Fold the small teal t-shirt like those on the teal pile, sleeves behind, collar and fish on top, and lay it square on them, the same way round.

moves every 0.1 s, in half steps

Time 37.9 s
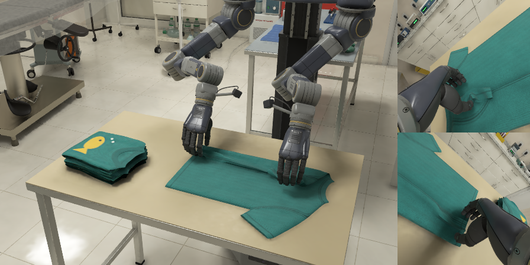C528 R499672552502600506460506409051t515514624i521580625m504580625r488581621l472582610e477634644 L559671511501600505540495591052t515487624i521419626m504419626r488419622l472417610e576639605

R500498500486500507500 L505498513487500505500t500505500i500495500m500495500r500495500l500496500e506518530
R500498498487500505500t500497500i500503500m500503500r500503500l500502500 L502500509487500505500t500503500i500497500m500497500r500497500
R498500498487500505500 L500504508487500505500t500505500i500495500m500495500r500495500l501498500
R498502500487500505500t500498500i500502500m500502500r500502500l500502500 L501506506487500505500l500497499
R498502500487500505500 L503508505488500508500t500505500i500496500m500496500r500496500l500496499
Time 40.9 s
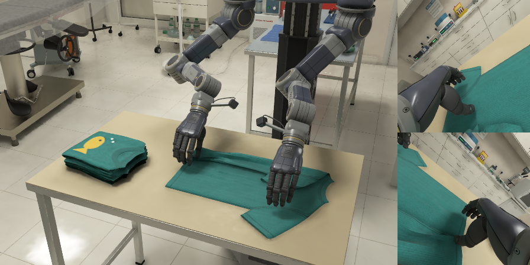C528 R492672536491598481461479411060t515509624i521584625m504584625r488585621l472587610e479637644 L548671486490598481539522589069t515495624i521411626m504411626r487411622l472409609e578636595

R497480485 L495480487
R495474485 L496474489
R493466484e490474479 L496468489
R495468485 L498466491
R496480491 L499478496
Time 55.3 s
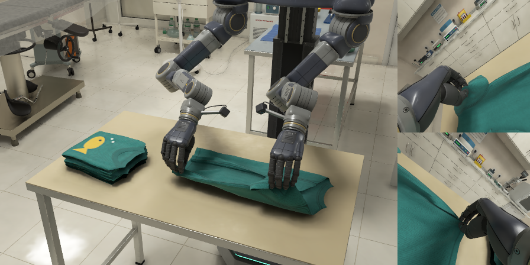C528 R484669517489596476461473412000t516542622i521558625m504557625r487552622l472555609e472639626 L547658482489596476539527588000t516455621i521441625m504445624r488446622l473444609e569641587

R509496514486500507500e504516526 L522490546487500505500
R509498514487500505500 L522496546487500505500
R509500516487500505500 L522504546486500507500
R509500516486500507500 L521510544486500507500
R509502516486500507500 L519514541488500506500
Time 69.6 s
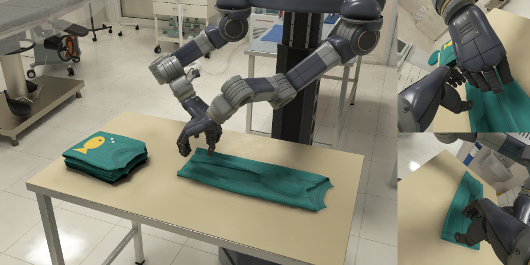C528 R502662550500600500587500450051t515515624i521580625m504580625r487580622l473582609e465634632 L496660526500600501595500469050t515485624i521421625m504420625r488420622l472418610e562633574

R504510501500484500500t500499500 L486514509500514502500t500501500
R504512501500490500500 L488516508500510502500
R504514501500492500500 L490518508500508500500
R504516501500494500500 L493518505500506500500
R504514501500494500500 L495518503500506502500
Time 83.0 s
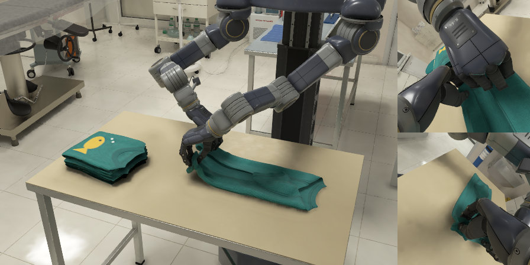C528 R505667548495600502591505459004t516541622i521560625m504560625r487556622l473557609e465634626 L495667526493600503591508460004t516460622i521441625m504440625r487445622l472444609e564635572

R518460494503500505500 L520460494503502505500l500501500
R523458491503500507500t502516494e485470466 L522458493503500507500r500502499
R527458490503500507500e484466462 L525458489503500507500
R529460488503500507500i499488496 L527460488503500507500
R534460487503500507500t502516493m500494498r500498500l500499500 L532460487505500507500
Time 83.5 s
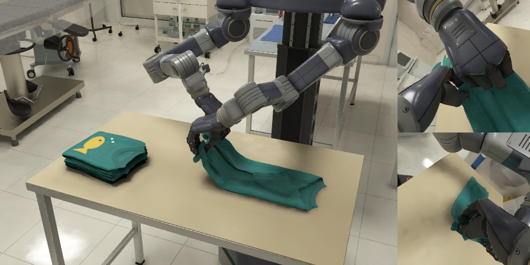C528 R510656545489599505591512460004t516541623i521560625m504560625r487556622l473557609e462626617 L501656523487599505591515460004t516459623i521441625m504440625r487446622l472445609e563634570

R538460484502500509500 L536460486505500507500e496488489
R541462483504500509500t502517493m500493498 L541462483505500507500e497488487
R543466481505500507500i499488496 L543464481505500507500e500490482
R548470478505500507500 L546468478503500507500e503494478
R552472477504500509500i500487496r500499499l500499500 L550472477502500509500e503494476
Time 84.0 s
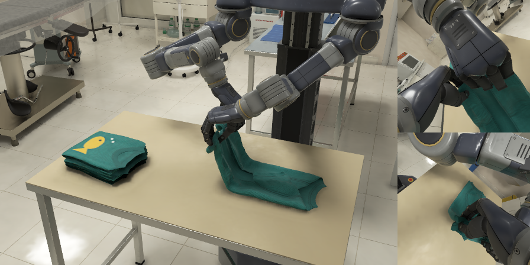C528 R521646540482598508590520460003t515542622i520559625m504559626r487554622l473556609e462616601 L511646518480597509589522461004t516459622i521441625m504440626r487446622l472445609e563632567

R554474477502500509500t502517493 L552476477504500509500
R554478477502500509500m501493497 L552478477505500507500m501507497
R555484475502500509500i499487495r500499500l500499500 L553482475503500507500e535522455
R555488475504500509500r500498500 L553486473502500509500e569550438
R557492476505500507500 L557494476505502507500e582552439
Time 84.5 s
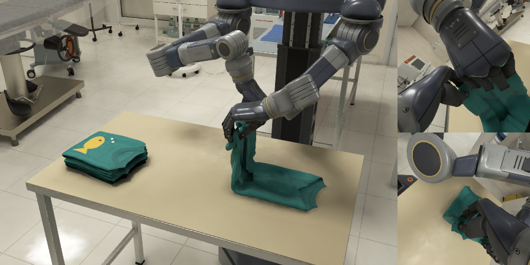C528 R535641533473596512587529461003t516542623i522559626m504559626r487554622l473555609e471608583 L525641511472595511587530462004t516459622i521440625m504440626r487446621l472445609e571636557

R557496476503500507500 L556500478506502508500e575540449
R555502475502500509500 L552502477504500509500e565530459
R552506477502500509500 L550504477504500509500e559522466
R550508479502500509500t502518493 L550508479505500507500e551518473
R548510478503500507500 L548514480505500507500e546514480
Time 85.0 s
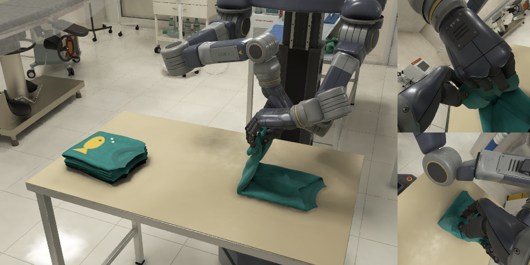C528 R549641526466593515585537462003t516541623i522558626m504559626r487553622l473554609e483603569 L539642505465592515585538463004t516459622i521440625m504440626r487446621l472445609e589645546

R545516482503500507500 L543516481504500509500e540512485
R543518483503500507500i499487495m500492497 L541518481503500507500e538510488
R538520484503500507500t502518492l500499500 L537520484503500507500e538510488
R534520485503500507500 L534520485503500507500e537510490
R532522487503500507500i498486495 L530520486503500507500e537510492
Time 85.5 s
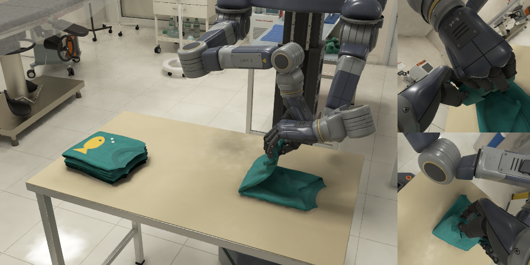C528 R560646521460590518582544464002t516542623i522558626m504558626r487552622l473554609e496601562 L550647499459589518582545464004t516459622i521440625m504440626r487446621l472445609e599648543

R529522490503500507500 L527522490503500505500e534508493
R525522491501500506500 L525522491503500505500e532508495
R520522492501500504500t502519492r500499500 L520522492501500504500e531506497
R515520495501500504500 L516522493501500504500e525506498
R513520497501500504500 L513520495501500504500e519504498
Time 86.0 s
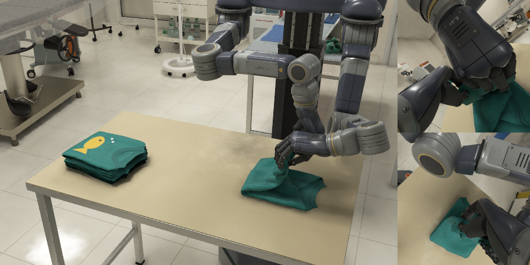C528 R567653518454587520579550465002t515541623i521558626m504558626r487552622l473553609e505602558 L556653496454587520579550465004t516459622i521440625m504440626r487446621l472445609e608651542

R511518496502500502500 L511516496501500504500e516504500
R511514498502500502500 L509512498501500504500e515502499
R506508499 L504508501e509500498
hold
hold
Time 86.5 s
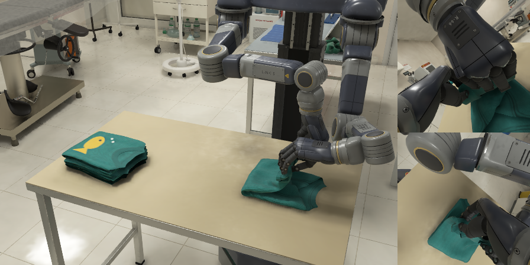C528 R569656517453586521578552465002t515541623i521558626m504558626r487552622l473553609e509603557 L558656495452585521578553465004t516459622i521440625m504440626r487446621l472445609e611651543

hold
hold
hold
R497498503 L497498503
hold
hold
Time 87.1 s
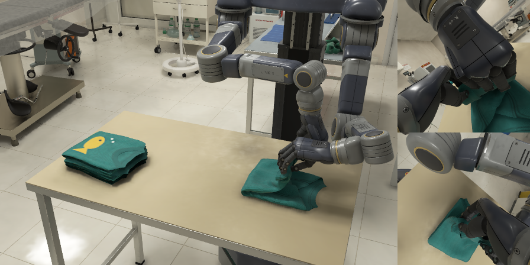C528 R568656517453586521578552465002t515541623i521558626m504558626r487552622l473553609e509603557 L557656496452585521578552465004t516459622i521440625m504440626r487446621l472445609e611652543

hold
hold
R502506500500500502500 L502504500
R506512499501500504500 L506510499502500502500e513500499
R511516498 L511518498e519502498
R513520497501498504500 L511522496501500504500e516502500
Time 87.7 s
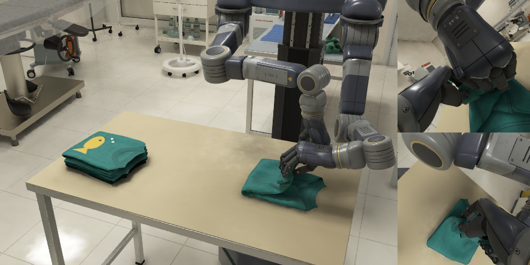C528 R570659516451584522577554466002t515541623i521558626m504558626r487552622l473553609e511603557 L559659495451584522577554466004t516459622i521440625m504440626r487446621l472445609e613652543

R511524496503500505500 L509524496503500507500
R509526498503500505500 L509526498
R506526499501500504500 L506524499501500504500
R506524501501500504500 L504524501501500504500
R502520500 L504520501
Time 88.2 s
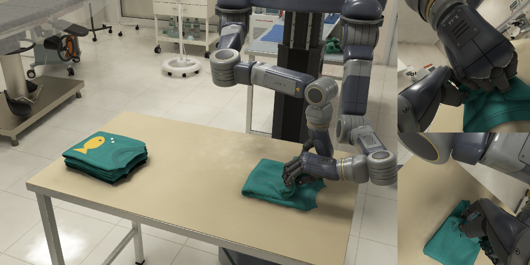C528 R572666515447581524574558467002t515541623i521558626m504558626r487552622l473553609e518606556 L561666494447581524574558467004t516459622i521440625m504440626r487446621l472445609e615653543

R502516502500500502500 L502514502
R502508502497500495500t501513494i500490496m500494497r500501500l500502500 L500506502497500495500t501490496i500510497m500505498r500499500l500498500
R502502500494500488500t500501499i500497499m500499499r500506500l500506500 L502502502494500488500t499502500i500502499m500500499r500494500l500493500
R500498500493500484500t500492501i500504500m500504500r501508499l500510500e470506506 L502498500493500484500t499510502i500497500m500497500r500491500l500494500
R502498502491500484500t500492501i500503500m500503500r500508500l500507500 L502496500493498484500t499510502l500493500
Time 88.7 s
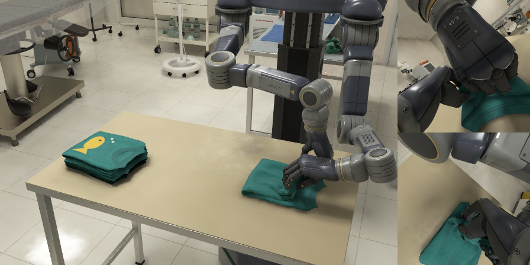C528 R573668515454586520579550465008t515537624i521559625m504560625r488558621l473561609e514608557 L562668494454587520579550465011t516465624i521439625m504438626r487439621l472439609e616653543

R502498502491500484500t500488501i500508500m500507500r500509500l500508500 L502496500493500484500t499512502i500493500m500494500r500493500l500492500
R502498500493500484500t500494501i500503500m500503500r500504500l500504500 L502498502493500484500t499507501i500496500m500497500l500494500
R502498500493500484500t500494500i500506500m500506500r500506500l500507500 L502496502491500484500t500506500i500495500m500495500r500495500l500494500
R502496502493500484500t500498500i500503500m500503500l500504500 L502496502493500484500t500502500i500498500m500498500
R502496502493500484500t500495500i500506500m500506500r500506500l500506500 L502496500493500484500t500504500i500496500m500495500r500495500l500495500
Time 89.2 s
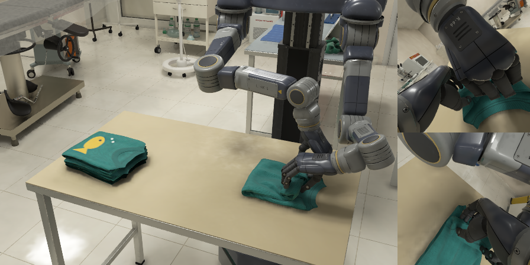C528 R574668514467593514585536462025t515527624i521566625m504567625r487567622l472569609e506612560 L563668493468594515586535462027t515475625i521432625m504433626r487432621l472430609e616652543

R502498500493500484500t500497500i500503500m500502500r500503500l500503500 L500496500493500484500t500502500m500497500
R502496500493500484500t500494500i500505500m500505500r500505500l500505500 L500496502493500486500t500505500i500495500m500495500r500495500l501495500
R502496500493500484500t500497500i500502500m500502500r500503500l500503500 L502496502491500486500t500502500i500497500m500498500r500498500l501498500
R502496502493500484500t500494500i500506500m500506500r500506500l500506500e476514515 L502494502491500484500t500505500i500495500m500495500r500495500l500495500
R502496502493500484500t500497500i500503500m500503500r500503500l500503500 L502494500493500484500t500503500i500498500m500497500r500497500l500497500
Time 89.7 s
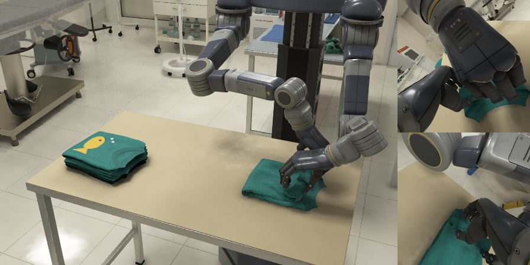C528 R576667514482598508590520460038t515521625i521573626m504573626r487574622l472576609e500616564 L564667492482598507590519461038t515480625i521426625m504426626r487426622l472424610e615652542

R502496502493500484500t500494500i500506500m500506500r500506500l500506500 L502494502493500484500t500506500i500495500m500495500r500495500l500495500
R502496500491500484500t500497500i500502500m500503500r500502500l500502500 L502494502493500484500t500503500i500498500m500498500r500498500l500498500
R502494500491500484500t500494500i500506500m500506500r500506500l500505500 L502494502493500484500t500505500i500494500m500495500r500495500l500495500
R502494500493500486500i500504500r500504500l500504500 L502496500493500486500i500496500
R502496502496500491500 L502496500496500491500
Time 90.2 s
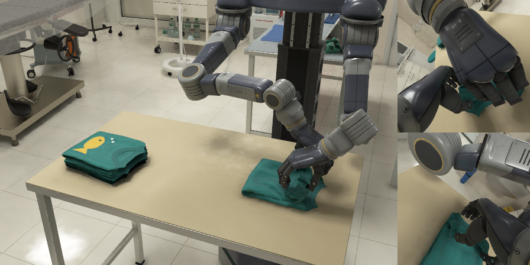C528 R577666513496600501591504460051t515514625i521580626m504580626r487580622l472582609e495622569 L565666492496600501591504460050t514486625i521420625m504420626r487420622l472418610e615650540

hold
hold
hold
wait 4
R491494504499500496500t500498500i500502500m500502500r500502500l500502500 L494494507497500495500t501502500i500498500m500498500r500498500l500498500
R484492507496500491500t500496500i500503500m500503500r500503500l500503500 L488492509496500491500t501503500i500497500m500497500r500497500l500497500
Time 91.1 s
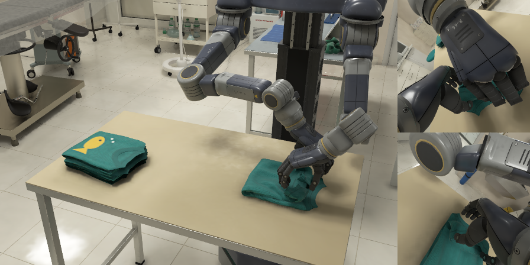C528 R576666513498600501591502460053t515513625i521580626m504581626r487581622l472583609e493623570 L565666492498600501592502460052t515486625i521419625m504419626r487419622l472417610e614650540

R482492508494500488500i500503500r500503500l500503500 L485492511494500490500t500504500i500497500m500497500r500496500l500497500
R484494507496500489500t500497500i500503500m500503500r500503500l500502500 L487494511494500490500i500497500m500497500l500497500
R487496505496500491500t500497500i500503500m500503500r500503500l500502500 L492498508496500489500t500504500i500497500m500497500r500497500l500497500
R491500504494500490500t500496500i500504500m500504500r500504500l500503500e485512519 L495500505496500489500t500504500i500496500m500496500r500497500l500497499
R491510502494500490500i500504500r500504500l501501500 L497506505496500491500t500504500i500496500m500496500r500496500l500497499
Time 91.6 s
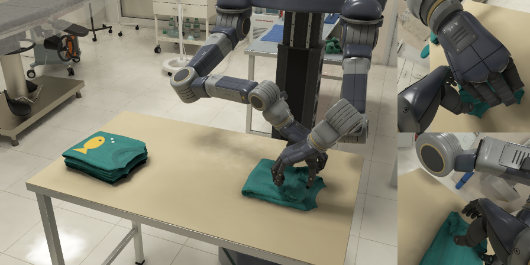C528 R573665514508600496591491460063t515508625i521585626m504586626r487586622l472588609e488627576 L563665494508600497591491460062t515492625i521414625m504415626r487414622l472411609e613649539

R491518502496500491500t500496500i500504500m500504500r500504500l501502499 L497512505496500491500t500504500i500496500m500496500r500496500l500497499
R494520501496500491500t500497500i500503500r500503500l500503499 L497516505496500491500t500504500i500497500m500496500r501496500
R496518499496500491500i500502500m500503500 L499514504496500491500
R502510500497500493500 L504508501495500493500
R509502498499500496500 L509500498497500495500
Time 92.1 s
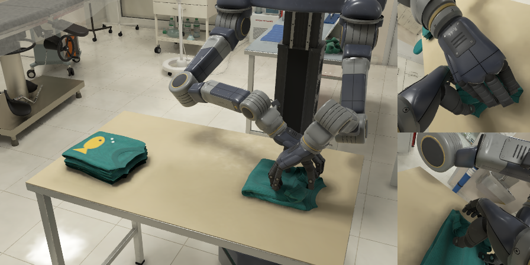C528 R572670514516598493590482460071t514504625i521590626m504590626r487590622l472592608e487633581 L562669494516598493590482460072t515496625i521410625m504409626r488409622l472408608e612650540

R515498495499500496500 L515498495
R520496494 L520498494498500498500
R520496494498500498500 L520498494
R520498494t501500500 L520496494498500498500t500502500r500501500l501501500
R522498493 L520496492t500497500i500502500m500501499r500506500l501505501
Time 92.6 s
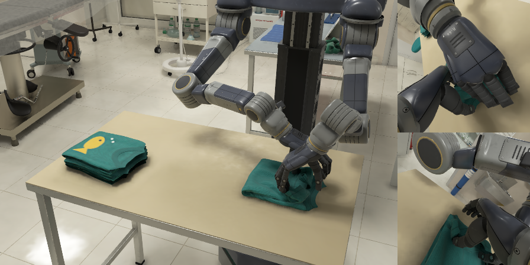C528 R577669512519598492590480460072t515504625i521590626m504590626r487590622l472592608e490634579 L567668492519598492590480461072t515497625i521410625m504409626r488409622l472408608e614649539

R523496491r500498500l500498501 L520496492t500499500i499500500m500501500r500501500l501500500
R522496493m500499500r501500500l500499500 L522498493t500496500i500503500m500501500r500504500l500503500
R522496493m501500500r500498500l500498501 L525498491t500500499i500499500r500497500l500498500
R524496493t500505500i500498500m500499500r500496500l500496501e514490483 L522498493t500498500i500502500m500501500r500504500l500504500
R522498493t500501500i500499500r499500500l500501500e514490483 L522498493t500501500r500499500l500499500
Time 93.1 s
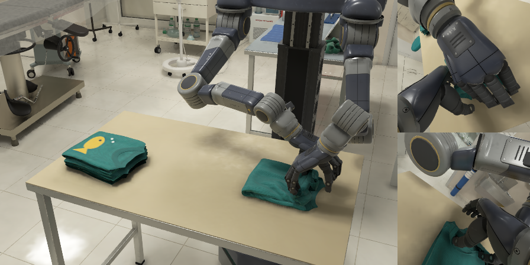C528 R583669509519598492590480460071t515505625i521590626m504590626r487588622l472590609e494632575 L573668490519598492590479461069t515495624i521412625m504411625r488412622l473411609e616649538

R522498493t500504500i500499500m500498500r500497500l500497500e516494485 L522498493i500499500r500498500
R522498493t499500500m500500499r500501500l500501500e517496487 L520498492i500499500r500497500l500499500
R520500492t500499500m500499500r500501500l500501500e519496488 L520498492l500500501
R520500492i500499500r500502500e519494488 L522500493t500501500r500501500l500499500
R520500492 L522500493t500496500i500502500m500501500r500506500l500503500
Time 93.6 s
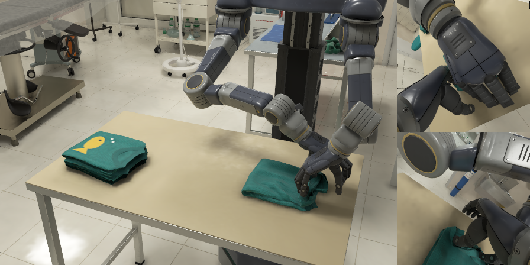C528 R589669506519598492590480460068t515506625i521589626m504589625r487588622l472590609e499630571 L580668487519598492590479461069t515496625i521411625m504411625r488411622l473411609e619649538

R520500492i500501500r500499500l501499500 L520500492t500498500i500501500r500501500l500499500
R520500494t500504500i500499500m500499500r500495500l501495500 L518500494t500495500i500503500m500502500r500504500l500503500
R517498496t500501500r500499500l500499500 L515500495t500501500i500500499m500500499r500499500l500499500
R513498497t500504500i500498500m500499500r500496500l500497500 L513500497t500496500i500503500m500501500r500504500l500504500
R509496498t500499500i500498500m500498500r500501500l500502500 L511496496t500501500i500501500r499500500l499500500
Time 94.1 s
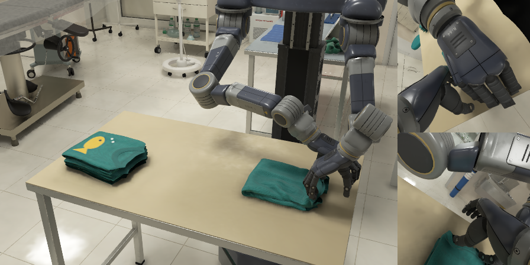C528 R594669504519598492590480460065t515508625i521587626m504588626r487586622l472588609e504629568 L584669485519598492590479461065t515493625i521414625m504412625r488415622l473413609e621648537

R509490498500500502500t500503500i500499500m500499500r500497500l500497500 L511490498502500500500i500500501m500502501r500498500l500498500
R511484498t499500500i500498500m500498500r500501500l500501500 L508484500502500502500t500501500i500501500m500501500r500499500l500499500e513492489
R508478500502500502500t500504500m500499500r500497500l500497500 L506478499t500496500i500503500r500504500l500505500e524488485
R506472501502500502500t500500499i500498500m500498500r500501500l500501500 L506472499500500502500t500498500i500501500m500502500r500501500l500501500e527482481
R504466501t500504500r500496500l500496500 L506470499502500502500t500494500i500502500m500503500e527480481
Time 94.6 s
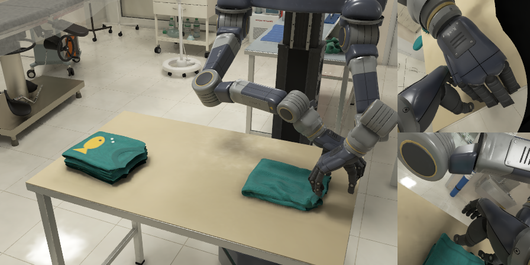C528 R597664503517598493590482460060t515511625i521585626m504586626r487584622l473585609e506626566 L587664484517598492590481461060t515490625i521416625m504414625r488417622l472416610e625646534

R502466500500500502500t500498500r500501500l500502500 L504470501502500502500t500501500i500499500m500502500e525480481
R502478502l500501500 L502480502e515486489
Rt500498500 Li500499500
hold
hold
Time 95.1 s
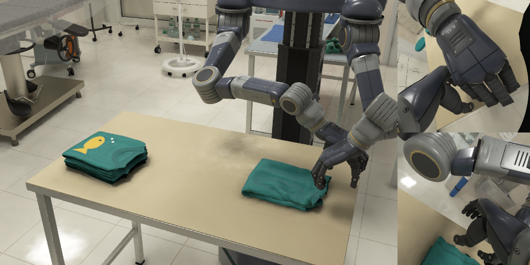C528 R597660503516598493590482460060t515510624i521584626m504585626r487584622l472587609e506623564 L588660483516598493590482460060t515491625i521416625m504416625r488415622l472413609e629643532

R490496506502504500500 L498496500502496502500
R481494510502508500500 L498494498502492502500e508494494
R475492513502510500500 L499492496502490500500
R472492514504510501500 L501492496502488500500e512492494
R470492516504512501500 L499490496502486502500e513492495
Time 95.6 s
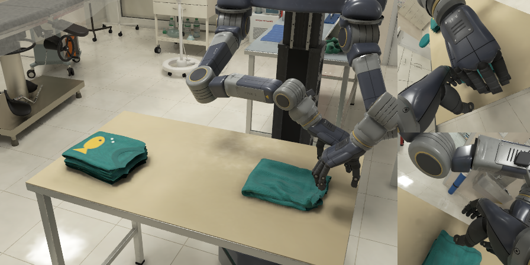C528 R591658505515599494587484453060t515510624i521584626m504585626r487584622l472587609e501623566 L588659482515599497594484468060t515491625i521416625m504416625r488415622l472413609e631642531

R465492517504514501500 L499490494504484501500e512492494
R463490518506516499500e466496515 L499490494504482501500e514490493
R461490520506518499500 L499492494503480503500e519490496
R459490519506518501500 L499490494503480503500e519490496
R458490521506518501500 L499490494504478501500e511494496
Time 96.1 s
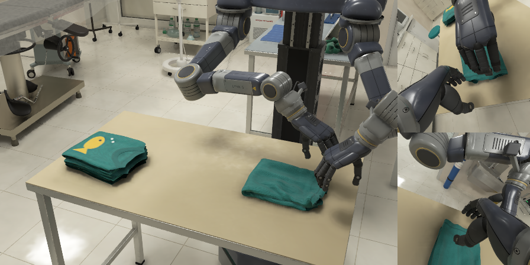C528 R581656510514599497578487438060t515510624i521584626m504585626r487584622l472587609e492623571 L587656480514599503598487485060t515491625i521416625m504416625r488415622l472413609e635640530

R458490521506520501500 L499492496506476501500
R456492521508520502500 L497492495505476503500
R456494521508522502500 L497494495503476503500
R454496520506522499500 L499494496503474503500
R453498518506524499500 L498496498505472503500
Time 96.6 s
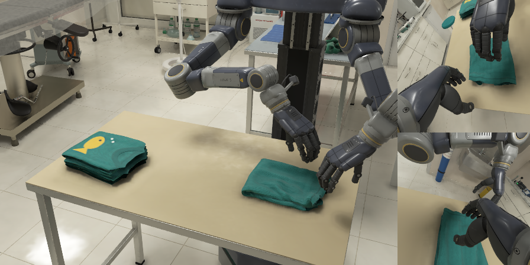C528 R569655515513599500563492423060t515510624i521584626m504585626r487584622l472587609e483624577 L587655478509599511599490509060t515491625i521416625m504416625r488415622l472413609e636641531

R452498514508528500500e474500525 L494498499505470503500
R446500504511530498500e474498523 L489498502505468503500
R438500494509532498500e478504526 L485498505503466503500
R434500485509534498500e481502522 L478500507503466503500
R433500479509534498500 L473498508505466503500
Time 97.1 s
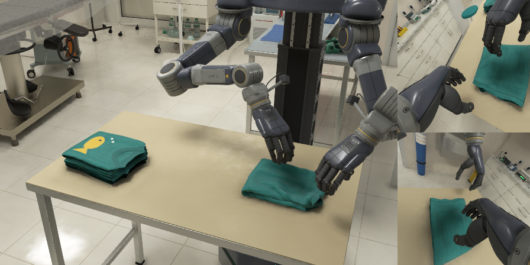C528 R552655513516599504537498407060t515510624i521584626m504585626r487584622l472587609e477625585 L582655479502598518592492539060t515491625i521416625m504416625r488415622l472413609e634645534

R438502474509532498500 L473498510505466503500
R445502473509532498500 L473498512505466503500
R455502473507532497500 L475500513505466503500
R467504474507530497500 L475500513503468503500
R479504477505526497500 L477502513503474503500
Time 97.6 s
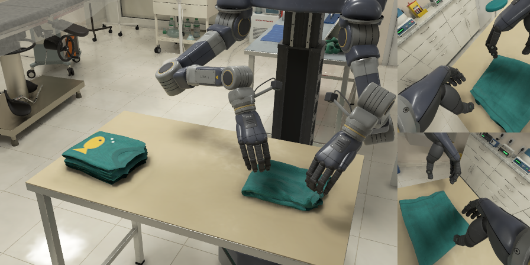C528 R540656506520598506508505400060t515510624i521584626m504585626r487584622l472587609e476625586 L575655482493597521575491565060t515491625i521416625m504416625r488415622l472413609e631649539

R488504481503522497500e504496491 L479502512502480502500
R491508486503518497500 L481506512502484502500
R493512486500518498500 L481512512502486502500
R492512488500518498500 L481514510502486502500
R494514490500516498500 L481516510502488500500
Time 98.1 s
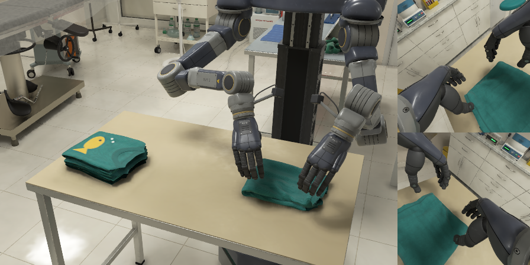C528 R537659501524597504490507401060t515510624i521584626m504585626r487584622l472587609e477626584 L569658484487597522565492576060t515491625i521416625m504416625r488415622l472413609e628653543

R496512491500514498500 L483516511502488500500
R497512493500512498500 L486516509500488502500
R495512495500512498500 L486516507500490502500
R497512497500512498500 L486514507502492502500
R498510498500510498500 L490512508502494500500
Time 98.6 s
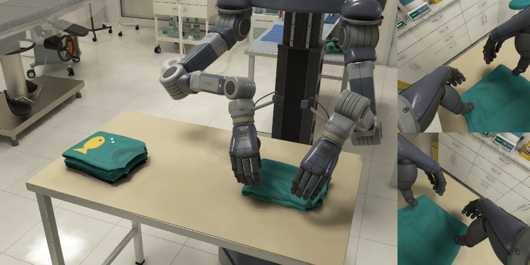C528 R537663499527596502478508403060t515510624i521584626m504585626r487584622l472587609e479628584 L565663486484596522557491581060t515491625i521416625m504416625r488415622l472413609e627656547

R498506498502506498500 L492510506500494500500
R498502500
hold
hold
hold
R502506502498502502500 L499506504
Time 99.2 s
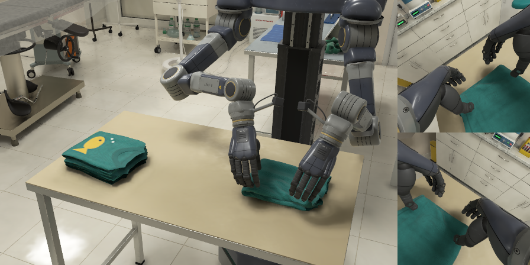C528 R536664498527596502477509403060t515510624i521584626m504585626r487584622l472587609e480628584 L564664486483596521556492583060t515491625i521416625m504416625r488415622l472413609e626656548

R502512502 L499512504
R502516502 L499518504498500502500
R502520502498500500500e501504504 L502520502
R502524502498498502500 L502524502
R502526502498500502500 L499526504498500502500
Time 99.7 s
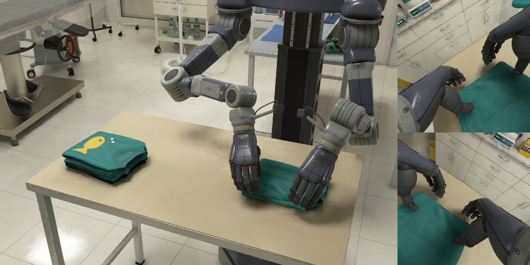C528 R537669499526597501477507403060t515510624i521584626m504585626r487584622l472587609e480630585 L564670487483596520556493583060t515491625i521416625m504416625r488415622l472413609e626658552

R502526500 L499524504
R502524502498500502500 L501522504
R502518502 L502518502498500500500
R502512502498500500500 L500514502
R500506502 L500508502
